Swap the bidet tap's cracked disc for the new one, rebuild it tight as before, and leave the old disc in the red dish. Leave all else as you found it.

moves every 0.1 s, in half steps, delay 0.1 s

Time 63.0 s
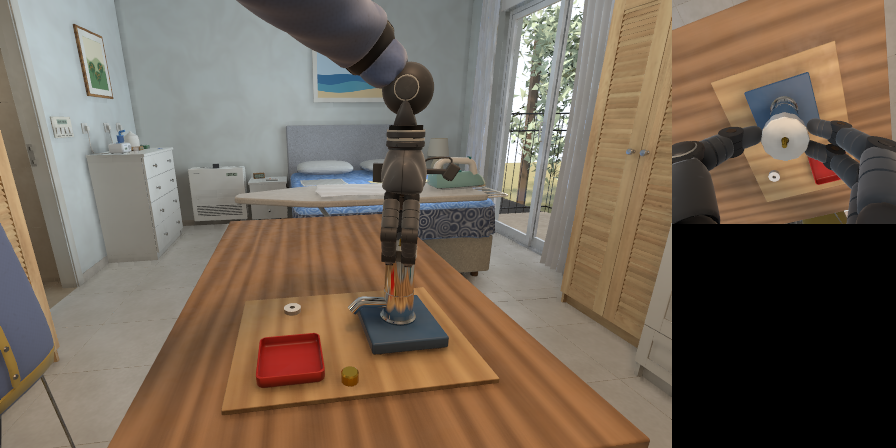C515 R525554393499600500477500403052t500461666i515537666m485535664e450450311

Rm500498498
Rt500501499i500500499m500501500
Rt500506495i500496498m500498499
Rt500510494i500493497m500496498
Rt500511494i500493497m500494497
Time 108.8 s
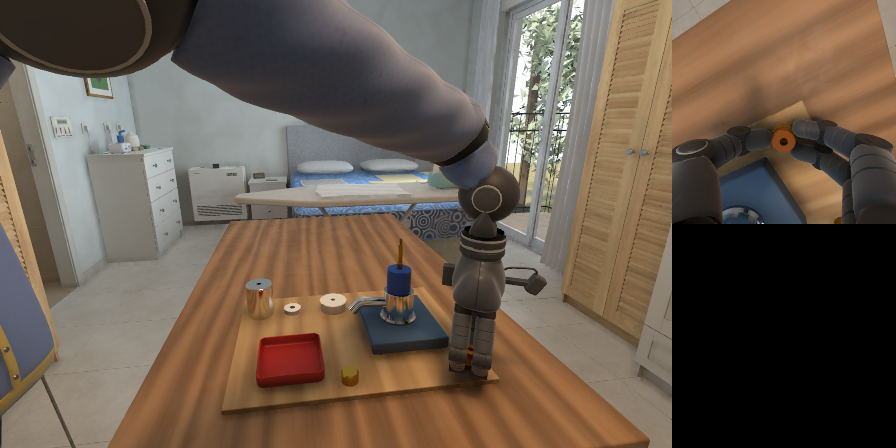C515 R550590368500600500460500408022t500475658i515519660m485519660e467478298

Rt500504499i500495497m500497499
Rm500496499
hold
Rt500503499i500496498m500497499
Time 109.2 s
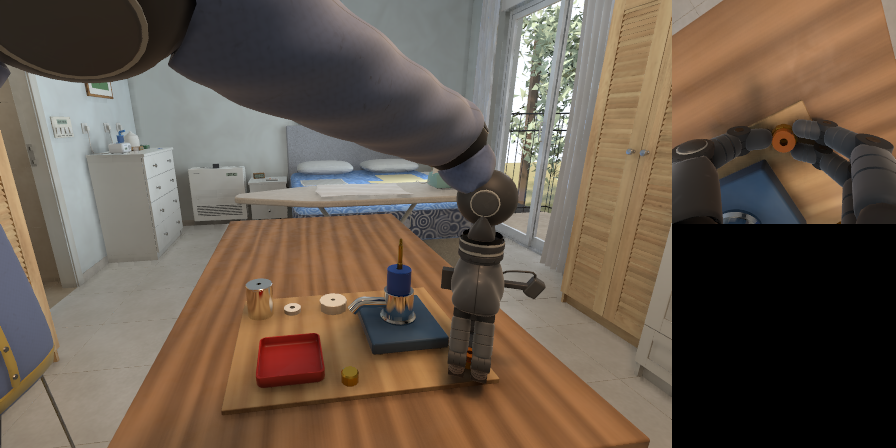C515 R549590368500600500460500408022t500475658i515519660m485519660e467479297

Rt500501500i500499500m500499500
Rt500499500i500501500m500501500
R498498501498498501500t500498500i500502500m500502500
Rt500497500i500504500m500504500
R498498501500498500500t500495500i500505500m500505500
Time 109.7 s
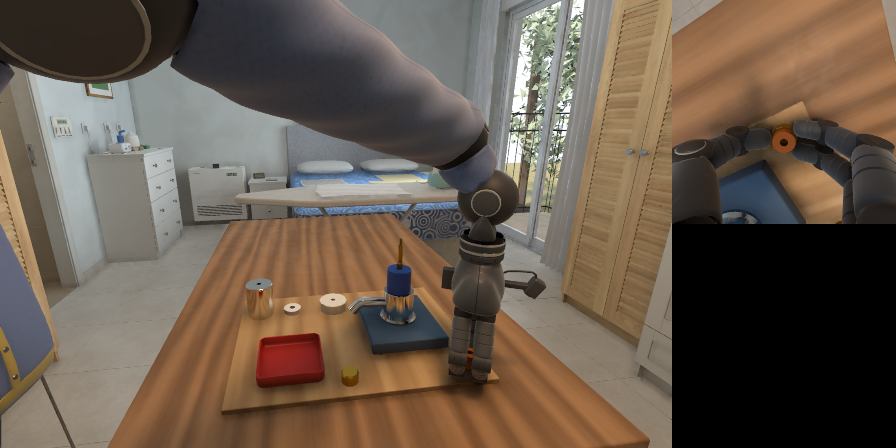C515 R549590368500600500461500408025t500473658i515520660m485521660e467479297

R497496500t500488502i500515500m500515500
R497482500500498500500t500487503i500517500m500516500
R497464503500500500500t500488503i500511500m500511500
R492446509500506500500t500498499i500503500m500503500
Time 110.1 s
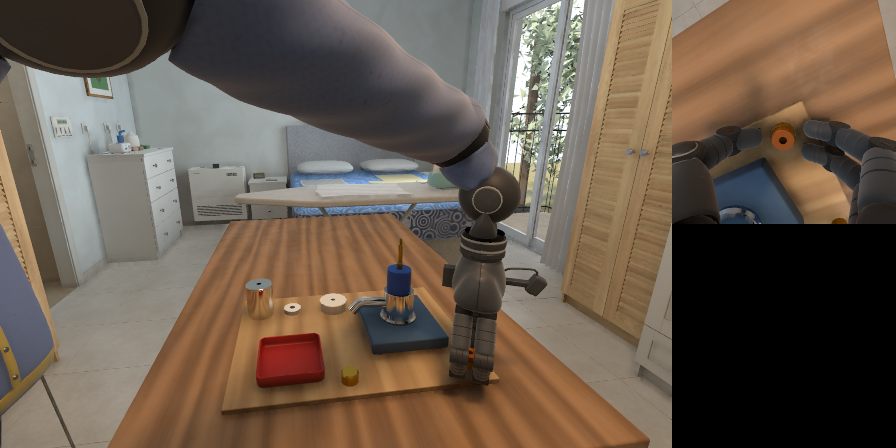C515 R549588368500600500462500408050t500462660i515534660m485535660e467478297

R483436517499514498500t500503498m500499500
R470430532500522500500t500505498
R457426545500526500500m500499500e479456528
R451424550498528501500e471444537
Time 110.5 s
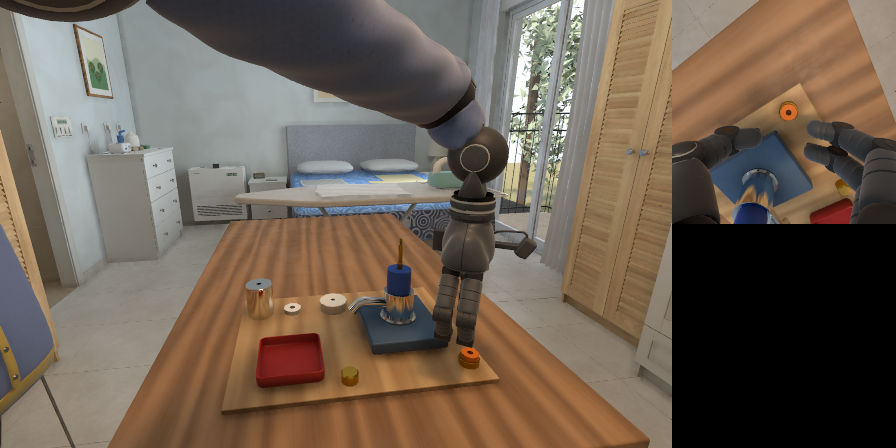C515 R545575373500600501451501413050t500463659i515535660m485535660e464472298

R448420553498530501500e472450536
R449422552500532500500e468450537
R451426550501530502500e466450538
R451428550501528502500e463448540
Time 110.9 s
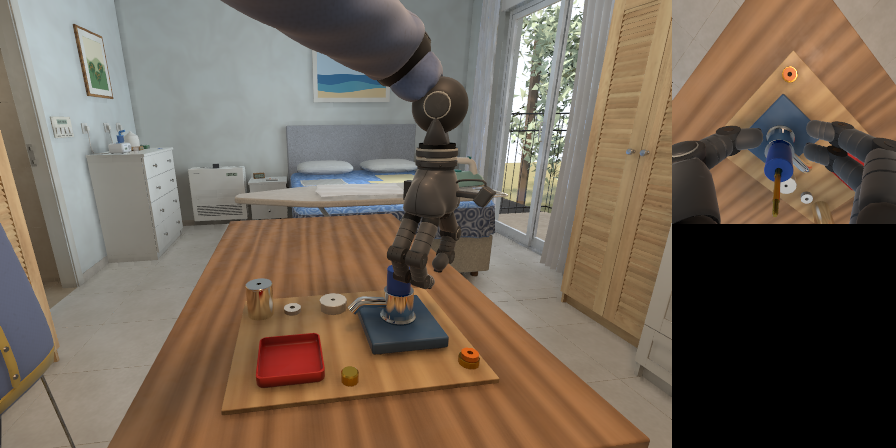C515 R534558383501600500432500427048t500464659i515535660m485535660e457459304

R457434543500524500500e469458535
R467450532500518500500e483478527
R479468522501512502500
R490486510501506502500
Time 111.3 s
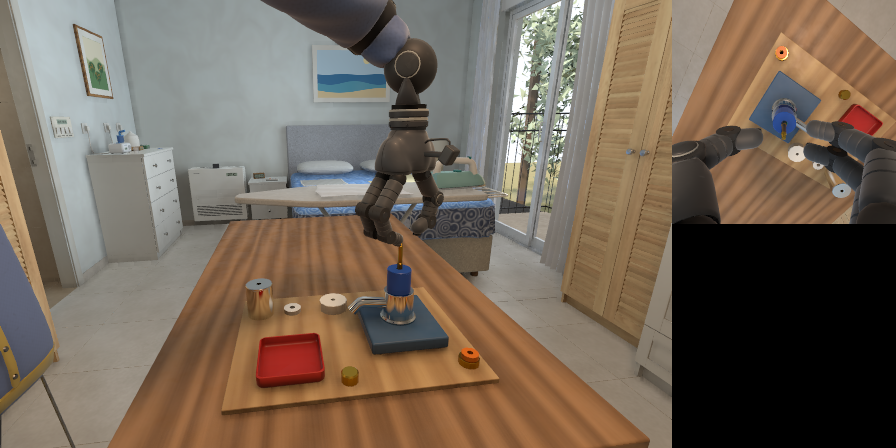C515 R526546392501600500421501439048t500464659i515535660m485535660e449449310

hold
hold
R496510501
R494528502
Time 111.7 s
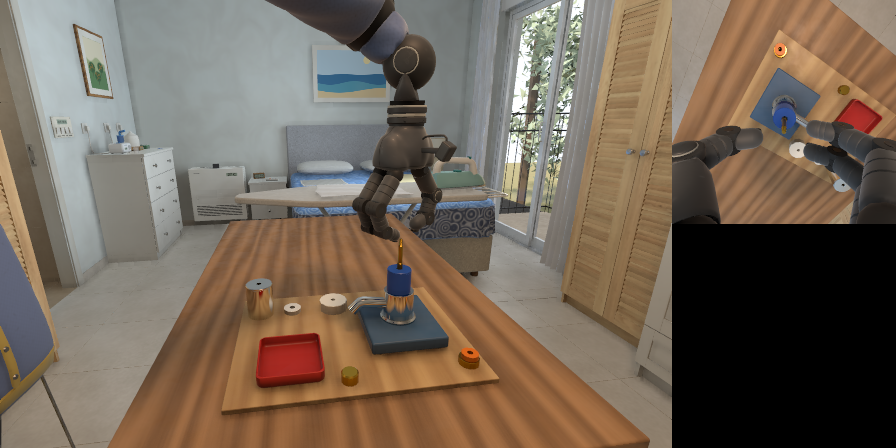C515 R525545392500600501420500440048t500464659i515535660m485535660e449448311

R497550503
R498564501498500501500
R498566501
R497560503
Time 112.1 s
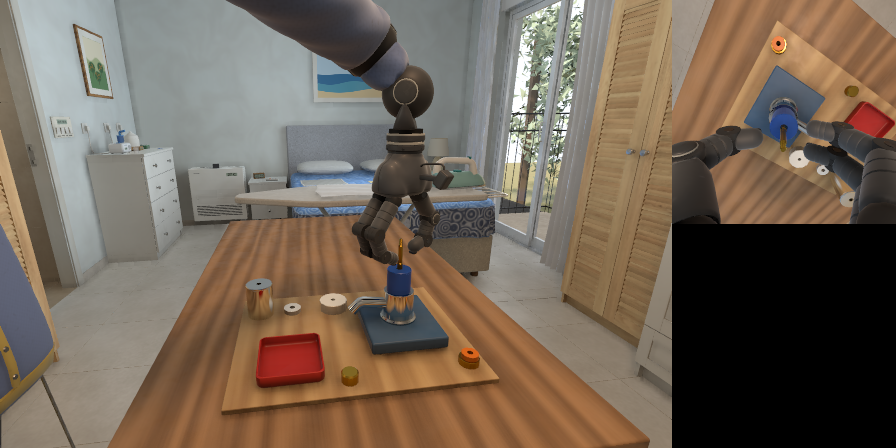C515 R525557392499600500420499440048t500464659i515535660m485535660e453453309

R496542501
R497526503
R497510503
hold
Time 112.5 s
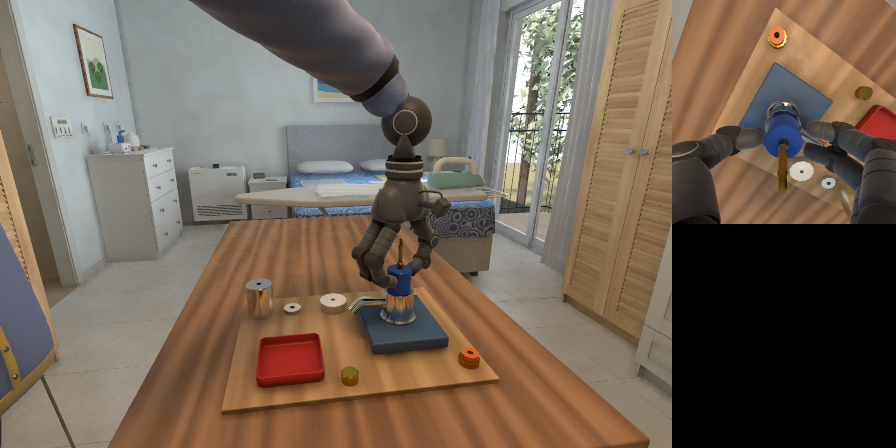C515 R525566392499600500420499440048t500464659i515535660m485535660e456459307

hold
Rt500504500i500495500m500495500
Rt500510500i500489500m500489500
Rt500501500i500499500m500499500
Rt500501500i500498500m500498500
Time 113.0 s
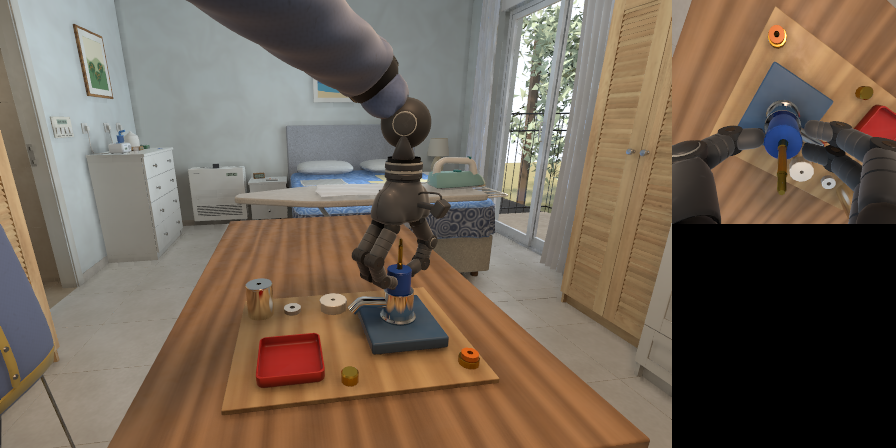C515 R525566392499600500420500440041t500467659i515531660m485531660e457459307

Rt500501499i500499500m500499500
Rt500505498i500496499m500495499
Rt500507497i500494498m500494498
Rt500508497i500494498m500494498
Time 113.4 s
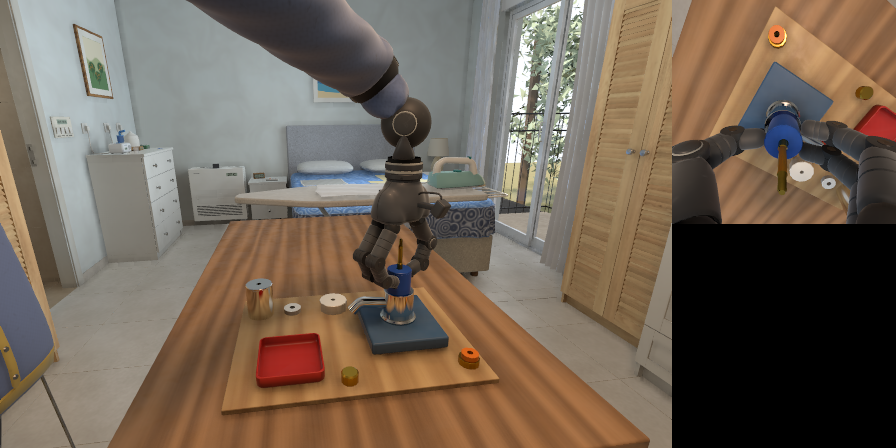C515 R525566392499600500420500440037t500468659i515528660m485528660e457459307

hold
Rt500507498
R496494501i500496499m500496499
R497480503t500508497
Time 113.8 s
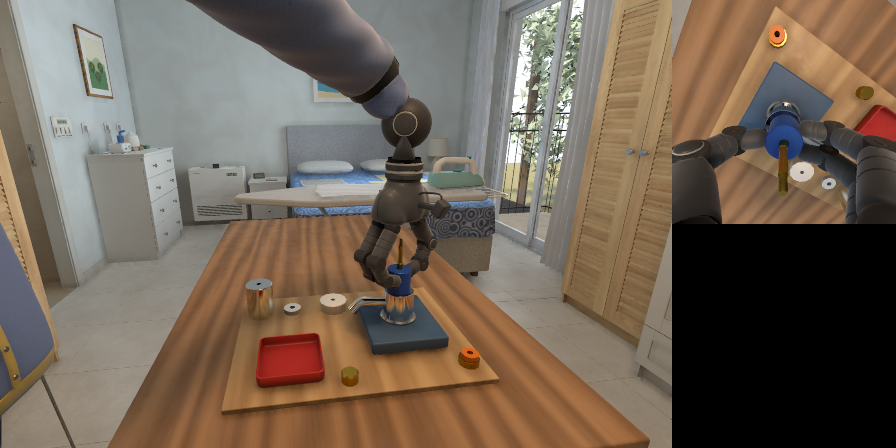C515 R525566392499600500420499440033t500470658i515526659m485526659e457459307

R497462503
R496438501
R497422500e473462517
R498414501
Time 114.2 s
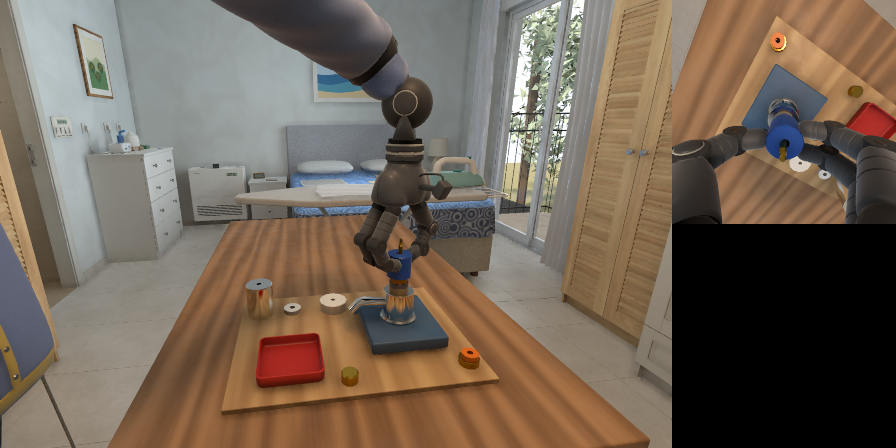C515 R525557392499600500420500440033t500471658i515526659m485526659e454455308

R497414503e464456529
R501428507499504498500e462458536
R504446515499506498500e473474543
R512472534500510500500e496504555
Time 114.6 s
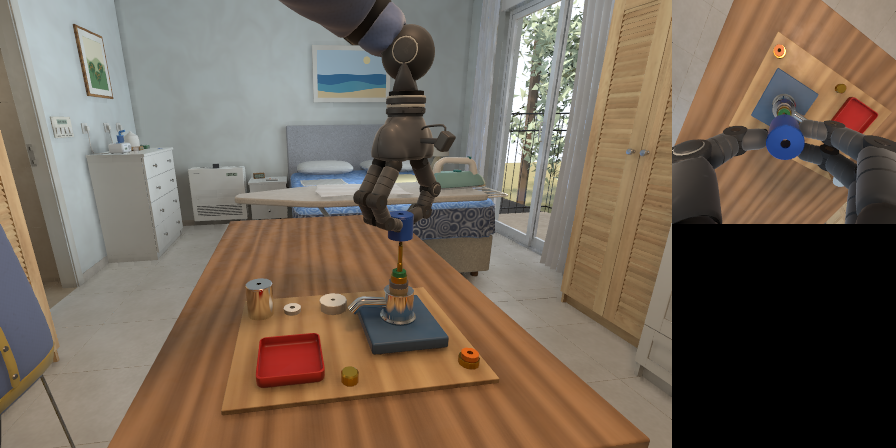C515 R525540393500600500419500442032t500471658i515527660m485526660e446445313

R520498553500516500500e510526569
R523532564500520500500
R523554566500522500500
R520574559500524500500
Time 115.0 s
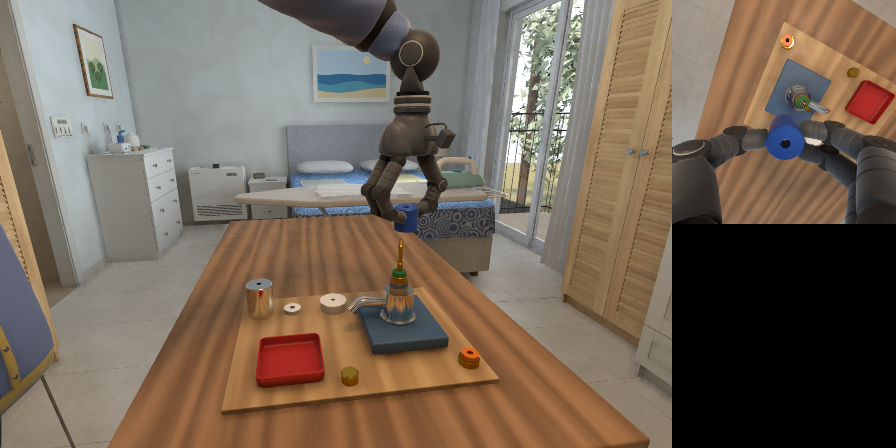C515 R530543404499600500412499453032t500471658i515527660m485526660e446448326

R516584551499526498500
R515588547500528497500
R515590547500526497500
R517588546502526499500
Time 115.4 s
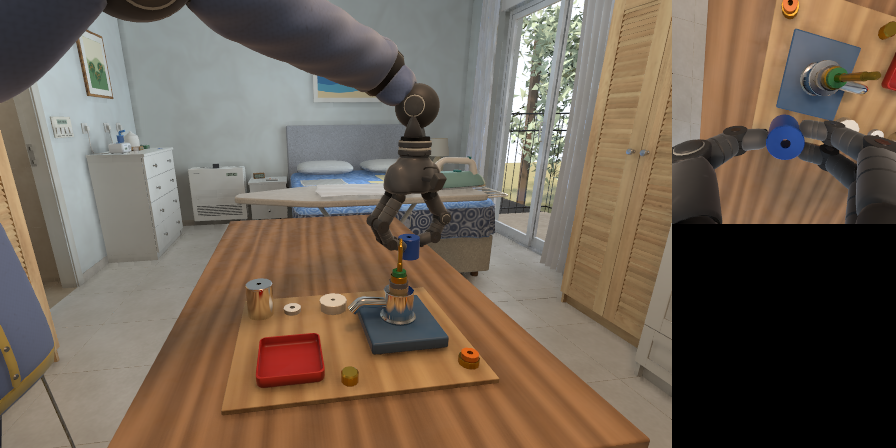C515 R535562416499600500404499471032t500471658i515527660m485526660e454463336

R514584545502524499500t500506498i500494498m500494498
R508576529500518497500
R501566514500512497500
R498546504502506499500
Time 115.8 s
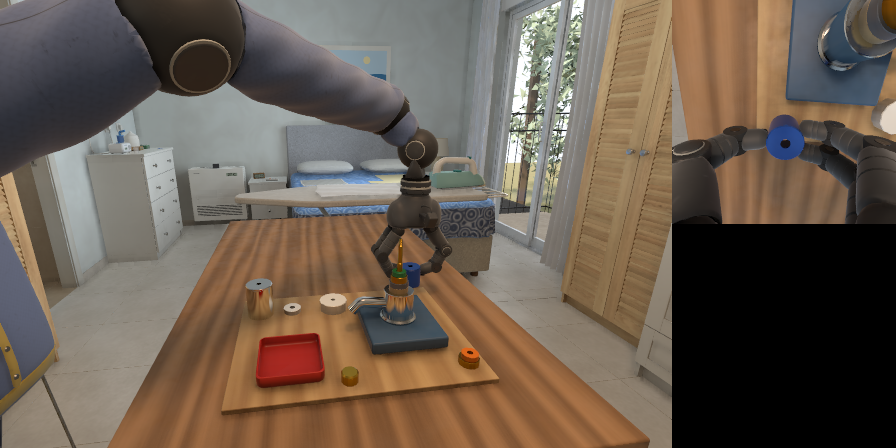C515 R538580423500600500401500487032t500471658i515526660m485526660e460477344

R498528501
R498510501500500500500
hold
hold
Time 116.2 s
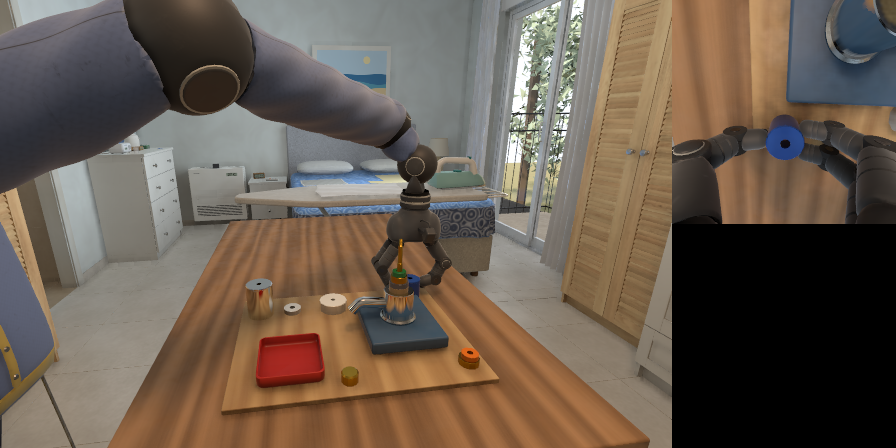C515 R538586424499600500401499488032t500471658i515526660m485526660e462482343

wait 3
R499500498
R497500497
hold
hold
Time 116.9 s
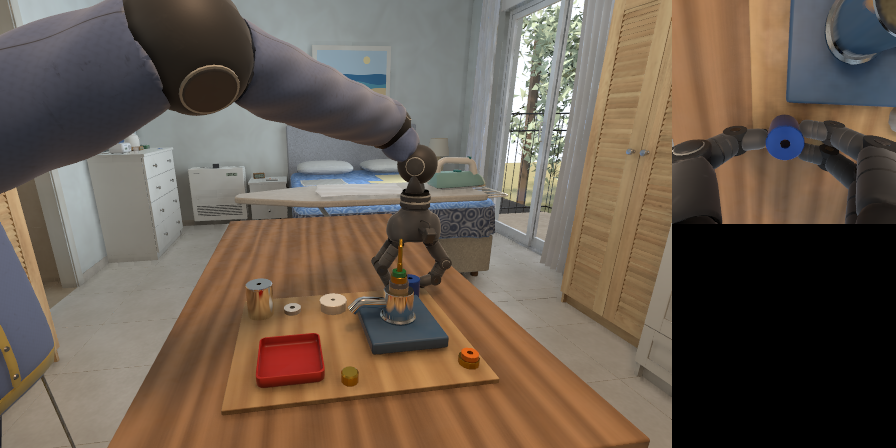C515 R538586423499600500401499488032t500471658i515526659m485526660e462482343

hold
Rt500503499i500497499m500497499
Rt500501500i500499500m500499500
R497498500500498500500t500498500i500502500m500502500
Rt500497500i500503500m500503500
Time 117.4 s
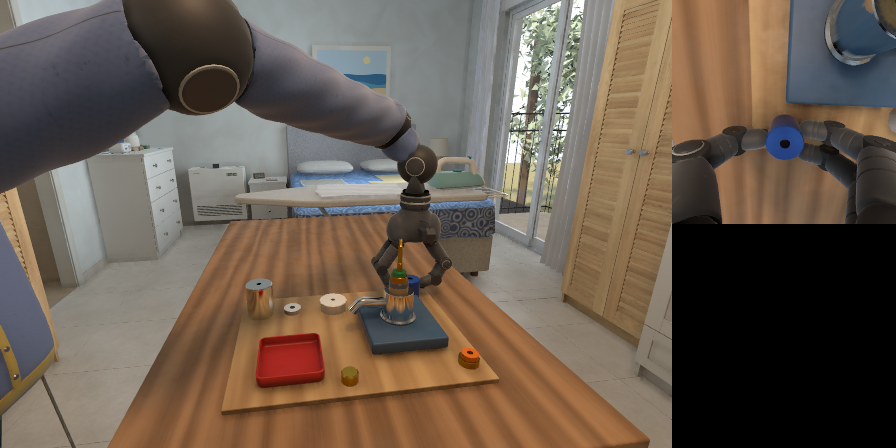C515 R538586423499600500401499488034t500470658i515527660m485526660e462482343

R498498501t500496500i500504500m500504500
R498496501499498498500t500494500i500507500m500507500
R497482500t500496500
R497464500500498500500i500504500
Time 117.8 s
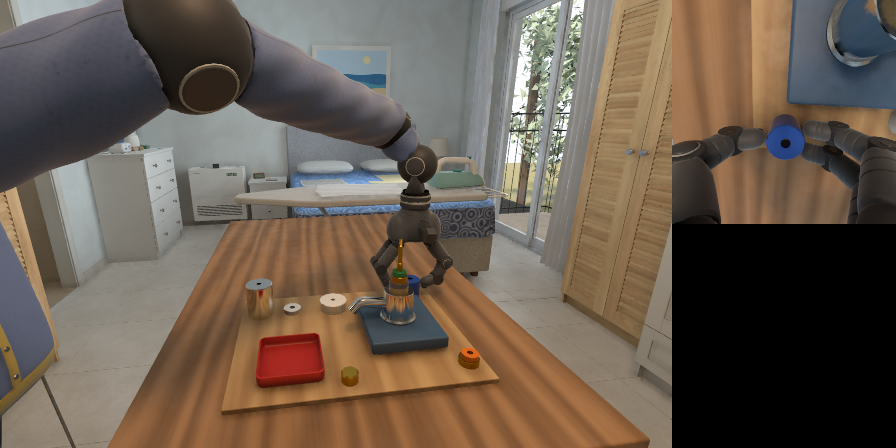C515 R538585423500600499401500487044t500465658i515532660m485532660e462482343

R497442500502490499500
R496426498500482500500
R495414491500474500500
R492414484500468500500e469446507
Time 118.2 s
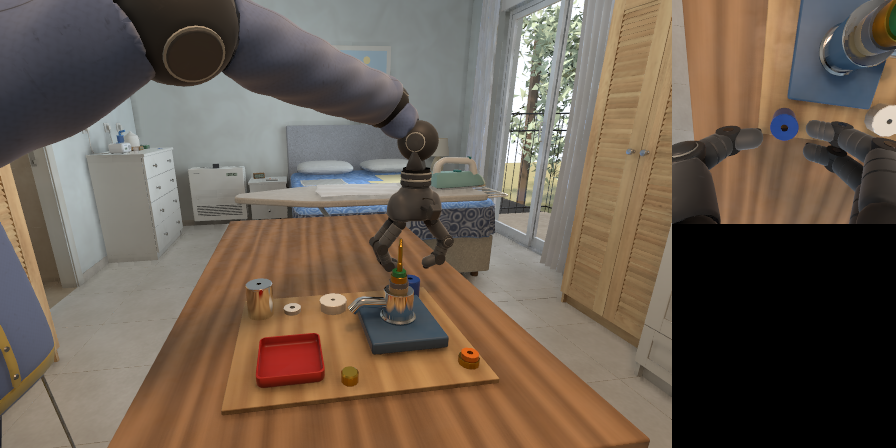C515 R537572423500600500403500477048t500464658i515535660m485535660e459475344

R487416472500466500500e469440494
R484420464500466500500
R481426454500466500500
R477432446498466501500
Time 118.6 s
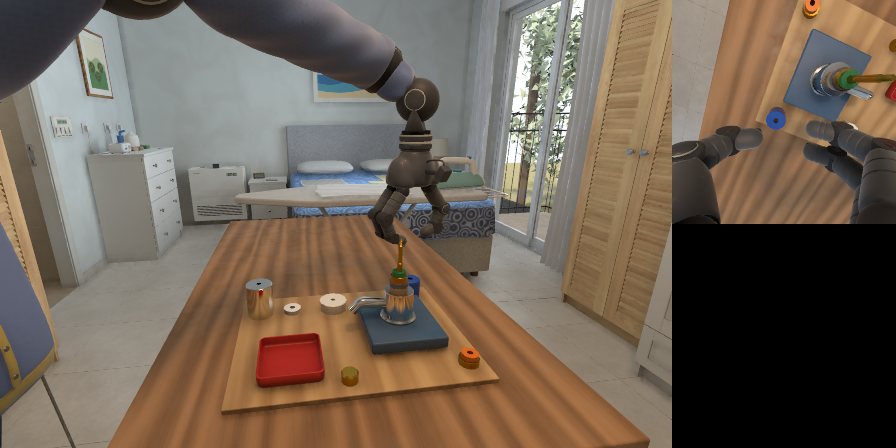C515 R535555416500600500412500453048t500464658i515535660m485535660e452461341

R474442439498466501500
R471456433500468500500
R470474429500468500500
R470492432500472503500
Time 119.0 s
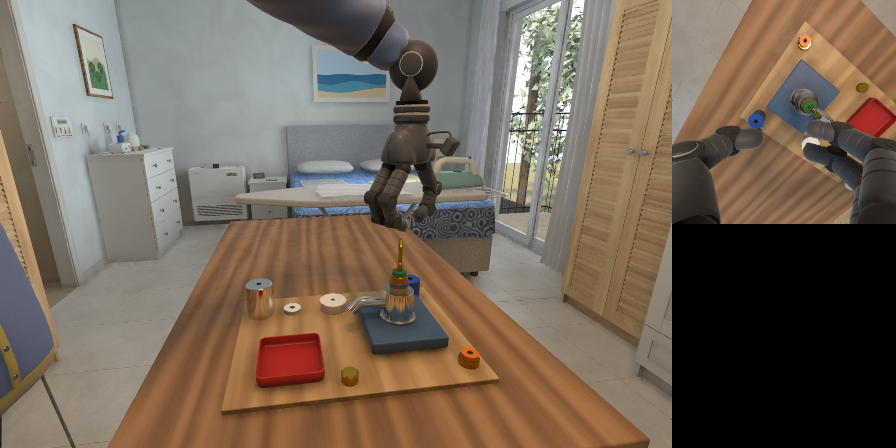C515 R530544402501600500427501432048t500464658i515535660m485535660e446448327

R477504449500478503500
R486508470500486500500
R490506488498492501500
R494500499498498501500
